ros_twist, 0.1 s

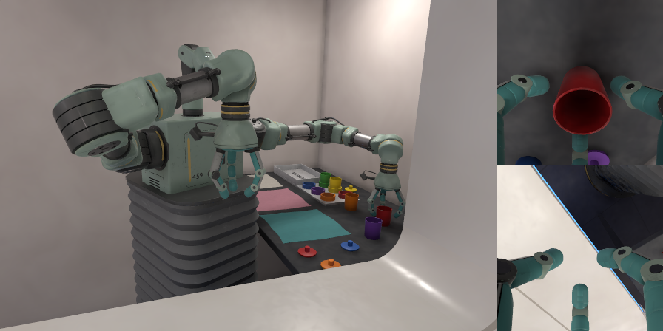R 382 -131 1170, 0 0 -100, 0 100 0, 39, tips 0 -28 146, 24 14 146, -24 14 146. L 377 585 932, 0 0 -100, -58 81 0, 69, tips 0 43 147, 37 -21 146, -37 -21 146. Base. Camera 919 -583 1396, -72 65 -24, 67 74 1

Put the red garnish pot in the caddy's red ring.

right_twist: {linear: {x: 0.000, y: 0.000, z: 0.000}, angular: {x: 0.00, y: 0.00, z: 0.00}}
right_gripper: {position: 0.039}
right_thumb: {thumb_x: 0.000, thumb_y: 0.000, thumb_z: 0.000}
right_index: {index_x: 0.000, index_y: 0.000, index_z: 0.000}
right_middle: {middle_x: 0.000, middle_y: 0.000, middle_z: 0.000}
left_twist: {linear: {x: 0.002, y: 0.008, z: 0.000}, angular: {x: 0.00, y: 0.00, z: 0.00}}
left_gripper: {position: 0.062}
left_thumb: {thumb_x: 0.000, thumb_y: -0.026, thumb_z: 0.000}
left_index: {index_x: -0.021, index_y: 0.011, index_z: 0.005}
left_middle: {middle_x: 0.021, middle_y: 0.011, middle_z: 0.005}
cmd_vel: {linear: {x: 0.000, y: 0.000}, angular: {z: 0.00}}
